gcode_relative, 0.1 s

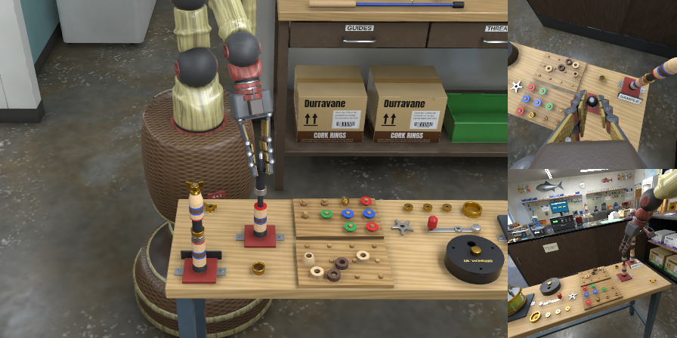R 597 -4 224, 45 0 -89, 0 -100 0, 21. Base. Camera 1798 -462 1153, -76 28 -59, 34 94 0

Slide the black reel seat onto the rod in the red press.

G91 G1 X0.5 Y-0.3 Z-9.6 A0.0 B0.0 C0.0 S11.8
